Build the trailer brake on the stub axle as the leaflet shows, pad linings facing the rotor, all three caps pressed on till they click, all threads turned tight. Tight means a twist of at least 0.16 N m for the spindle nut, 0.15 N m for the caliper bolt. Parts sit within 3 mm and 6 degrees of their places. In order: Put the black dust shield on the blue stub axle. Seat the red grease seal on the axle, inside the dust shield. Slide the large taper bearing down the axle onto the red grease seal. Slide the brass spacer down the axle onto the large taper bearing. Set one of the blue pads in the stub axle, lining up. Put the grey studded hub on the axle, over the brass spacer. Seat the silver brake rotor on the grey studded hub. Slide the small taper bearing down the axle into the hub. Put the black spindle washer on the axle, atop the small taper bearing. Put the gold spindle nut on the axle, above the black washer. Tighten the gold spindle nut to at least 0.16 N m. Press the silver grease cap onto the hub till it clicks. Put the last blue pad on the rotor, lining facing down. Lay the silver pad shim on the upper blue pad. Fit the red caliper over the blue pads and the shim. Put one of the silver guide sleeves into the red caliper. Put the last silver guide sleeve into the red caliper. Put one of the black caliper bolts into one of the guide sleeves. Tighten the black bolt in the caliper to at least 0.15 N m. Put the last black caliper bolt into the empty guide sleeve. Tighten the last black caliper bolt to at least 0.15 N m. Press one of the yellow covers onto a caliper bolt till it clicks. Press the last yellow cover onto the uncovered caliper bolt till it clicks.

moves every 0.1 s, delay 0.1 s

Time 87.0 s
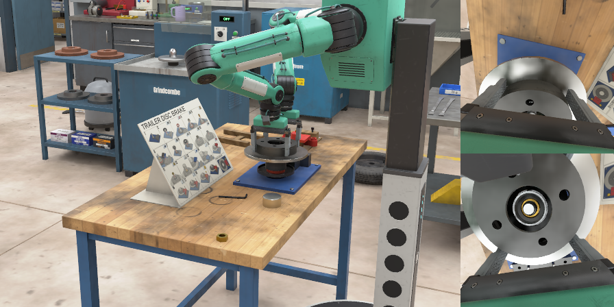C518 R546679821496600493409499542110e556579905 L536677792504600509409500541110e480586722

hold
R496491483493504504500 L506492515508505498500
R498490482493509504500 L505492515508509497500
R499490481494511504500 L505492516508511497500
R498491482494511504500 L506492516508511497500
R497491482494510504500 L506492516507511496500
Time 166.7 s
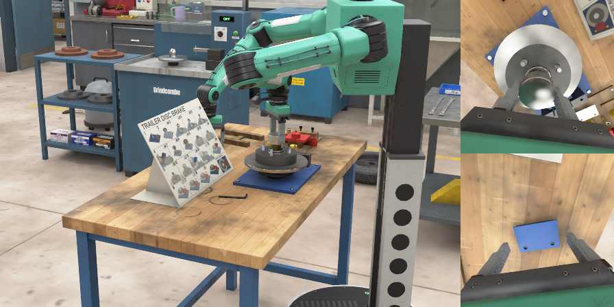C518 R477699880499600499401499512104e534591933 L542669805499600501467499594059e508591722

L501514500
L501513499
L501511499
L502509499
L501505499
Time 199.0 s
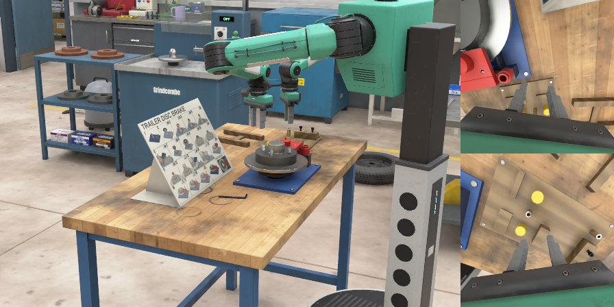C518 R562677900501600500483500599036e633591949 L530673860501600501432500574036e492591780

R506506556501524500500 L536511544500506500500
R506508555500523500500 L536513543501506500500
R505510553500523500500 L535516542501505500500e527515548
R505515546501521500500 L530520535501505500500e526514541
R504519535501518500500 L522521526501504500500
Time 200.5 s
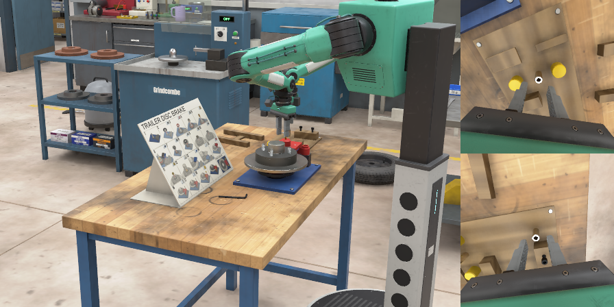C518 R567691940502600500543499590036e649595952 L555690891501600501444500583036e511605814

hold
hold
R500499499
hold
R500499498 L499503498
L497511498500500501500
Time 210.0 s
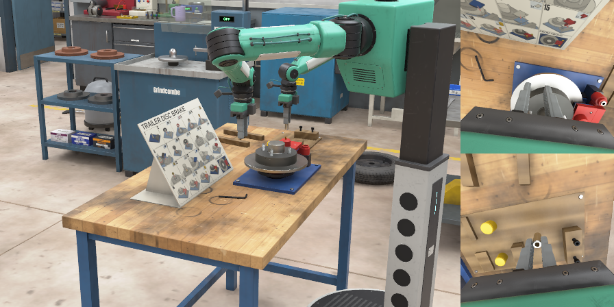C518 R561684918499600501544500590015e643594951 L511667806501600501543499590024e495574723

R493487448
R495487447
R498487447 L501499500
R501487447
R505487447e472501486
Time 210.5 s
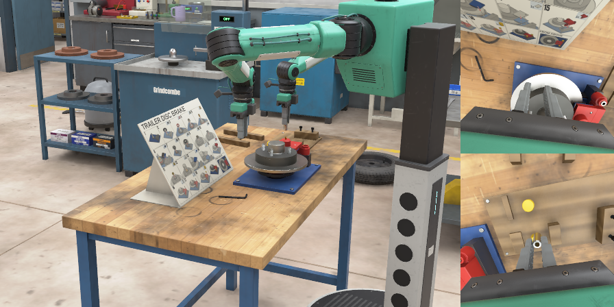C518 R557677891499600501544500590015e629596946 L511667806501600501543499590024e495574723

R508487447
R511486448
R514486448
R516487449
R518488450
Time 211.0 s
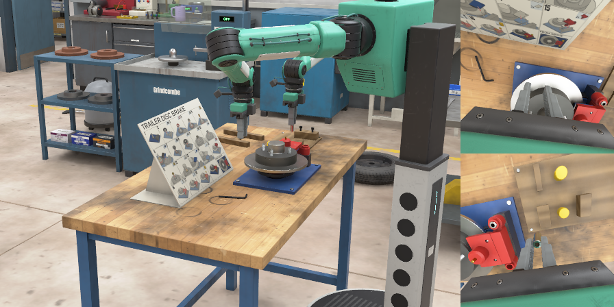C518 R562670863499600501544500590015e615597938 L511667806501600501543499590024e495574723

R519490450e472506476
R519492451e471505473
R517498457e476509474
R514505465
R509513480
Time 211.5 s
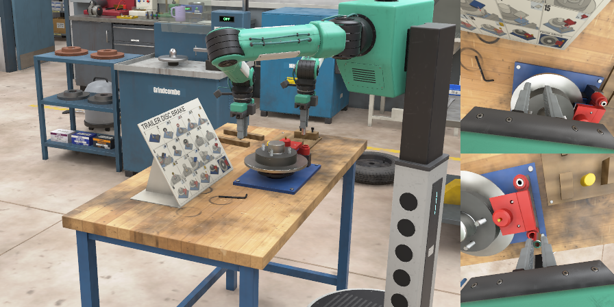C518 R570668838499600501544500590015e601601926 L511667806501600501543499590024e495574723

R504515493
R502510500
hold
hold
hold
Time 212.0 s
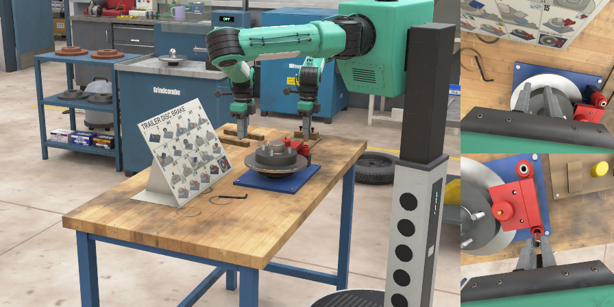C518 R571673835499600501544500590015e599606921 L511667807501600501543499590024e495574723

R501505500500500501500
R501510500500500502500
R501511500
R501509500
R501505500
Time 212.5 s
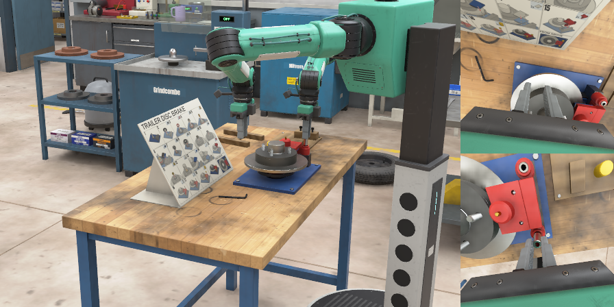C518 R571676835497600501544501590015e600608921 L511667806501600501543499590024e495574723

hold
R502499500
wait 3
R502505500
R502511500
R502513500
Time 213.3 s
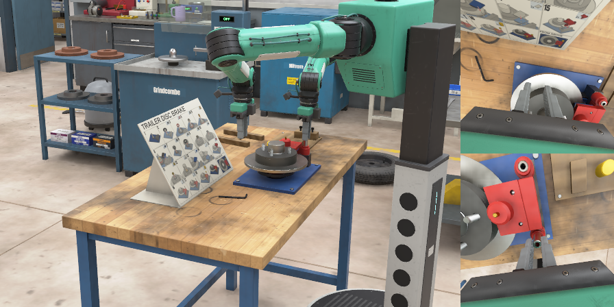C518 R571678835497600501544500590015e600609921 L511667806501600501543499590024e495574723

R502510500
R502506500
hold
hold
hold
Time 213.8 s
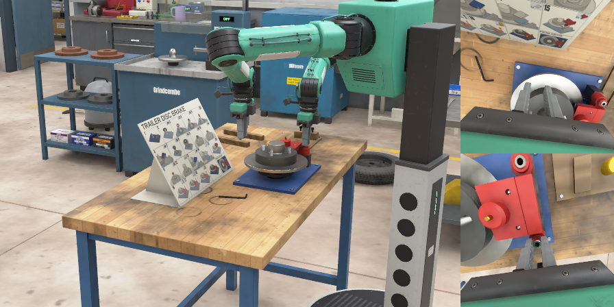C518 R571683835497600501544500590015e601612920 L511667806501600501543499590024e495574723

R502499499500500500510
hold
R502499500
hold
R501495501
R501486502500499500500
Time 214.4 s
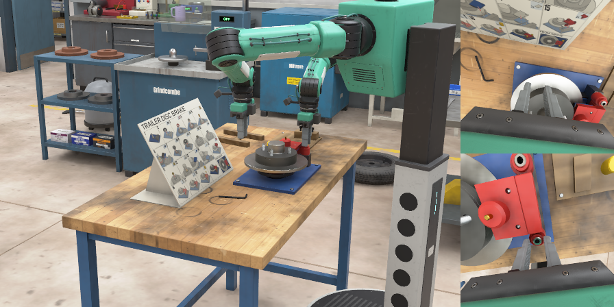C518 R571683835497600501544500590025e601612920 L511667806501600501543499590024e495574723

R503481511500496500500e502483512
R507483527500491500500e512477524
R510488541500487500504e524475534
R512493550500484500500e533475538
R512497553500484500500e537475537
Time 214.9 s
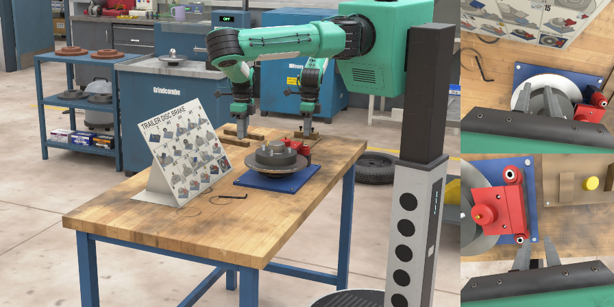C518 R573675847497600500530501595029e606603929 L511667806501600501543499590024e495574723

R512499554500484499500
R512500553500484499500
R512501553501483500500
R512501554501483500500
R512501553501484500500e540478519
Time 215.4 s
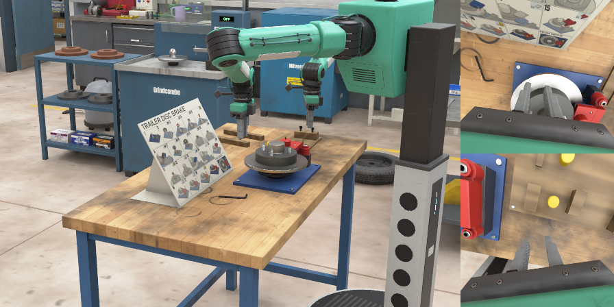C518 R580675875498600500500500600029e628591946 L511667806501600501543499590024e495574723

R512501554500484500500
R512502554500483500500
R512502553501483499500
R511503554501483500500
R511504553501484500500e533487506
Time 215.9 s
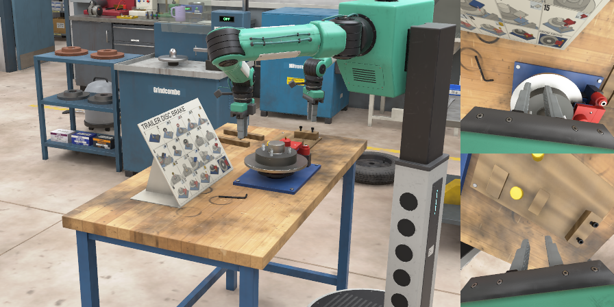C518 R586676903499600500470500596029e650582955 L511667807501600501543499590024e495574723

R511506553501484500500e529489504
R510510548501484500500e522494502
R509515540501486500500
R507518526501490500500
R504519512501494500500
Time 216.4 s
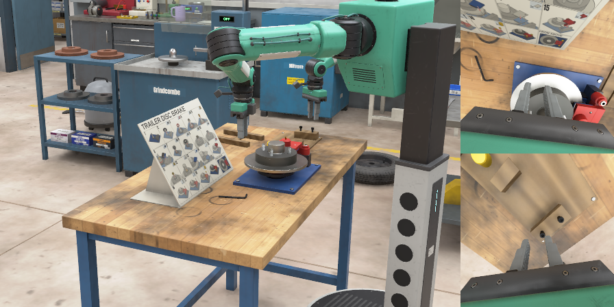C518 R591682928499600500446499584029e665578956 L512667807500600501543499590024e495574723

R501514502
R500507499
hold
hold
hold
R501506500500501499500
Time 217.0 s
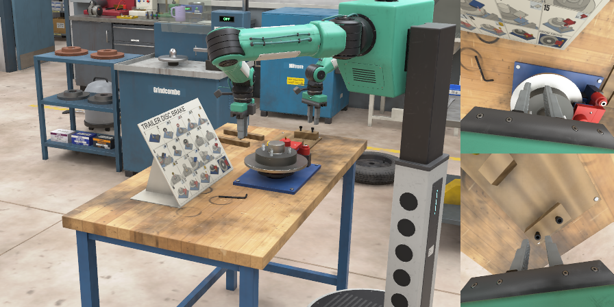C518 R591687930499600501443499582029e665581956 L511667807501600501543499590024e495574723

R501512500
R501514500
R500512499
R501507499
hold
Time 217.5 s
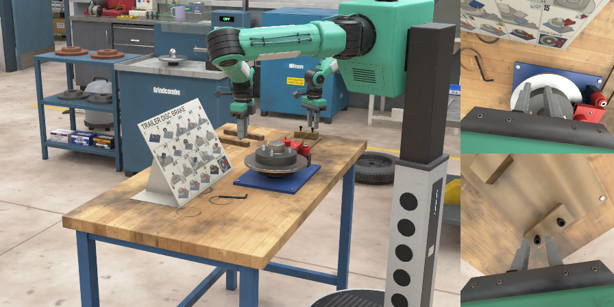C518 R591693930500600501444499583029e662584956 L511667807501600501543499590024e495574723

R501499500
R500499500500500500471
hold
R501499499
hold
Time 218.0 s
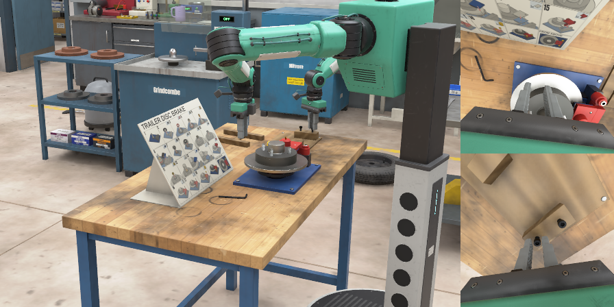C518 R591693930500600501444500583012e662584956 L511667807500600501543499590024e495574723

hold
hold
R501490500
R501481500e502489501
R501475500
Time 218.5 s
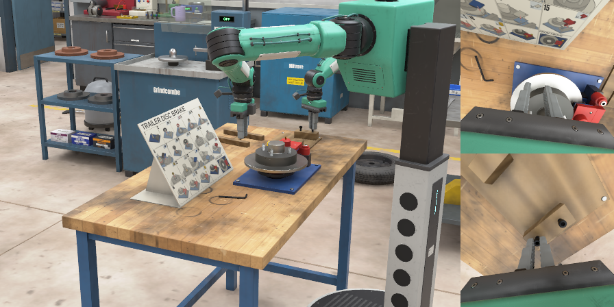C518 R592692930500600501444499583011e663583956 L511667807501600501543499590024e495574723

R500474497500498500500
R495473489500489500500
R489474479500479500500
R483478469500472500500e471488498
R479482462500468500500
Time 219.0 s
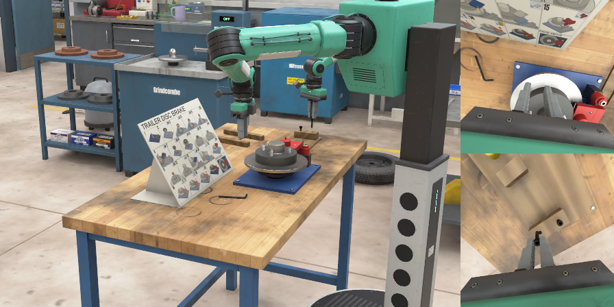C518 R589679926500600501432499573011e663577956 L512667807500600501543499590024e495574723

R477484459500467500500
R477486458500466500500
R478488458500467500500
R478489458500467500500e456494488
R477490458499467501500e456495485
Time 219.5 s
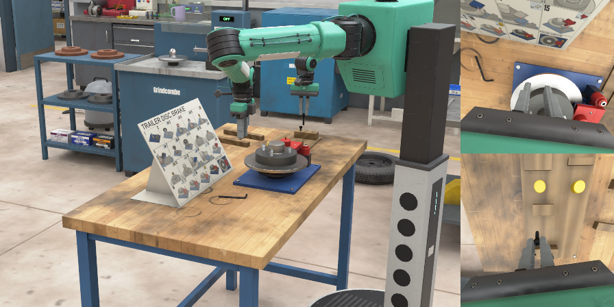C518 R577671905500600501402500522011e642573953 L511667807501600501543499590024e495574723

R477490458499467501500e457495483
R477490458500467500500e456496480
R477489458500467500500e457496478
R478490457499467500500e459496476
R478490458499467501500e461496475 Le498499504
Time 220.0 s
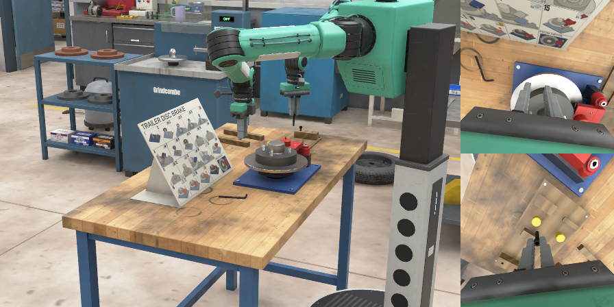C518 R563666883500600500408500462011e619570944 L511667806501600501543499590024e495574723

R478491459500467501500
R477491458500466501500
R478494457499466500500
R478495459499467500500
R480500463500470501500e470504468
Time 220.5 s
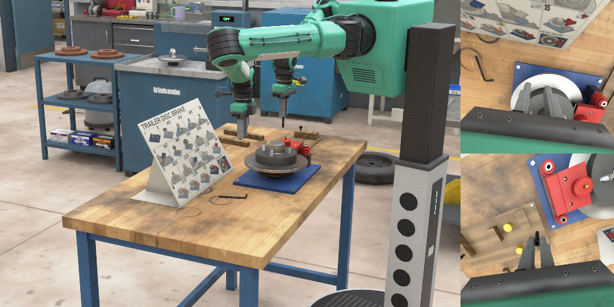C518 R550662861500600500446500416011e599569930 L511667806501600501543499590024e495574723

R484505469500474501500e476506473
R491511481500483501500e485510482
R497514494e493510492
R502511501
hold
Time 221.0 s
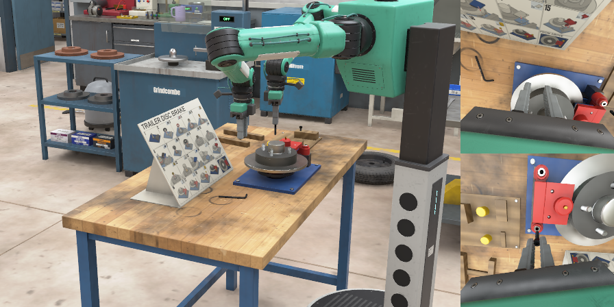C518 R543666848500600500481500402011e589572918 L511667806501600501543499590024e495574723

hold
hold
R500505499500500501500
R500511499501500502500
R501513499
